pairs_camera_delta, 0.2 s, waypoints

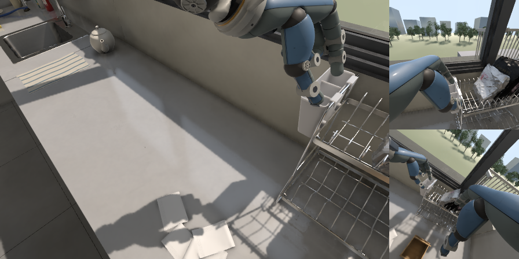R 262 61 159, 7 67 74, 73 -54 42, 154, tips 26 -17 196, 37 167 199, 7 168 200, -22 168 194. L 261 -99 447, 55 73 41, -64 68 -35, 42, tips 26 -28 198, 26 -122 200, 11 -70 119, -18 -65 106. Camera 1523, -7 -67 -74

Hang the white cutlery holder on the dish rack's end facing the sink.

R: position x=+0 y=+0 z=+0 rotation rx=+0.1 ry=+0.1 rz=-0.1 | L: position x=-43 y=-11 z=-32 rotation rx=-0.3 ry=+0.2 rz=+0.6 grip=-1 thumb thumb_x=+0 thumb_y=+0 thumb_z=+0 index index_x=+0 index_y=+0 index_z=+0 middle middle_x=+0 middle_y=+0 middle_z=+0 ring ring_x=+0 ring_y=+0 ring_z=+0
